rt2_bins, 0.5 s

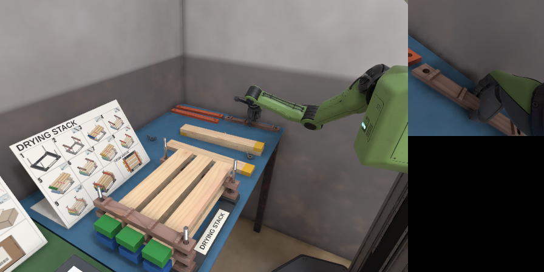R 472 -543 15, 0 0 -100, -16 -99 0, 29, tips 15 24 125, 24 68 126, 6 67 126, -10 40 66. Base. Camera 387 684 609, 24 -83 -50, -96 -29 3

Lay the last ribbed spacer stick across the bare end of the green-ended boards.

0 128 128 128 128 128 128 224 130 145 123 127 117 125 127 122 125 128 128 124 128 128 128
